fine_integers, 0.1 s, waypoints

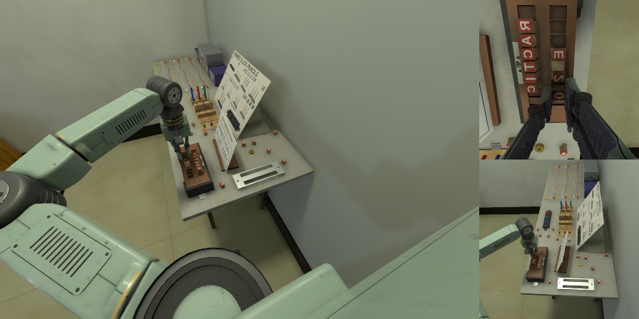R 731 -20 876, 5 3 -100, 4 100 3, 15. Base. Camera 228 -32 1344, 61 -27 -75, -41 -91 0
73079,-2034,87552,563,30876,449,1496,0,0,0

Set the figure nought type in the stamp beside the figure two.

72912,-2091,86525,564,30879,434,14,-1,0,0
